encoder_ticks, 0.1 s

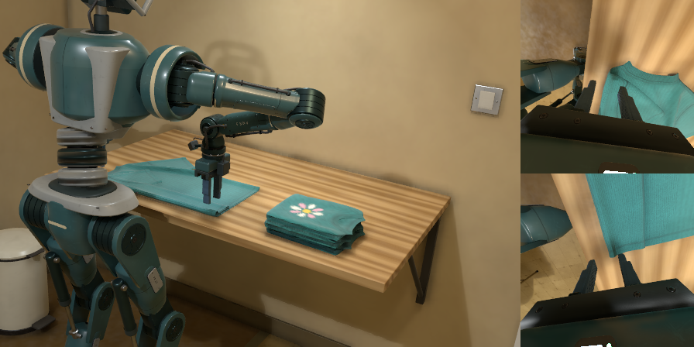R joints 80 62 -121 143 -127 72 -1, 230 -218 866, 1 -1 -100, 100 -1 1, 40. L joints 76 64 -120 144 -130 72 -1, 224 219 861, 1 0 -100, 100 0 1, 40. Torso joints 444. Base. Camera -1128 -1087 1544, 83 44 -35, 49 -87 7
2958,2754,668,3677,605,2868,2040,40,2917,2771,686,3681,574,2869,2031,40,444,0,0,2048

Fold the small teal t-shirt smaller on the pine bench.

2977,2749,680,3658,640,2865,2019,40,2938,2750,709,3652,626,2869,2011,40,444,0,0,2048
